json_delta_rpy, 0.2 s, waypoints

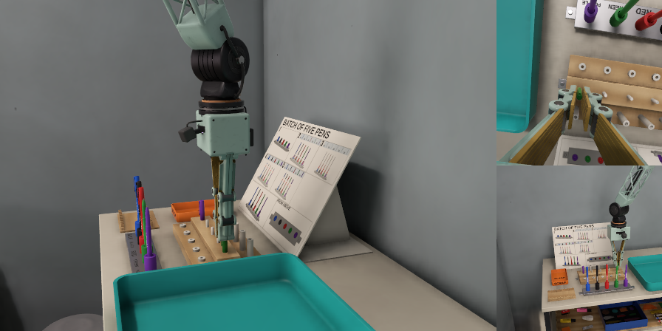R 467 -654 888, 0 0 -100, 100 1 0, 10. Camera -449 -431 1223, 94 -28 -21, -29 -96 -1

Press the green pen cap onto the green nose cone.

{"arm": {"position": {"x": 0.0, "y": 0.0, "z": -0.1}, "rotation": {"roll": -0.1, "pitch": 0.0, "yaw": 0.0}, "grip": 0.00}}
